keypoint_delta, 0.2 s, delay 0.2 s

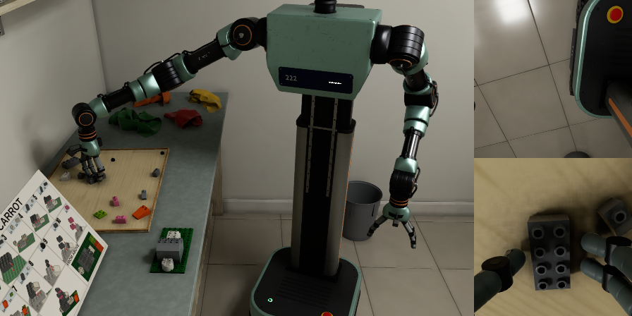R -530 849 1422, -2 100 2, -71 -3 70, 45, tips 0 -32 145, 12 31 147, -12 31 147. L 530 1042 1277, 0 100 0, -92 0 38, 126, tips 0 75 145, 12 -74 147, -12 -74 147. Base. Camera 1681, -1 49 87, 100 2 0

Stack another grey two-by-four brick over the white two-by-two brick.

R500500500488499511511500488t500509500i500491500m500490500 L500500500500500499500500499 B500500500
